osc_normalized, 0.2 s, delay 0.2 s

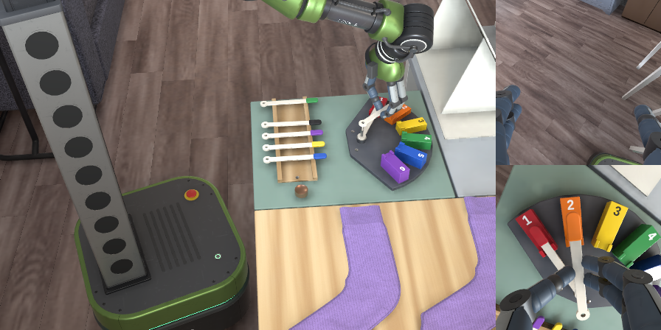R 537 -332 848, 2 -8 -100, 31 -95 8, 7, tips 0 -12 145, 12 12 146, -12 12 147. L 311 420 991, 69 13 -71, 18 -98 0, 126, tips 0 75 145, 12 -74 147, -12 -74 147. Base. Camera -58 -1256 1780, 20 67 -71, 93 -35 -7

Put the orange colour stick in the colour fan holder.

[0.000, -0.001, -0.020, 0.000, 0.000, 0.000, 1.00, 0.000, 0.000, 0.000, 0.000, 0.000, 0.000, 0.000, 0.000, 0.000, 0.000, 0.000, 0.000, 0.000, 0.000, 0.000, -1.00, 0.000, 0.000, 0.000, 0.000, 0.000, 0.000, 0.000, 0.000, 0.000, 0.000, 0.000, 0.000]
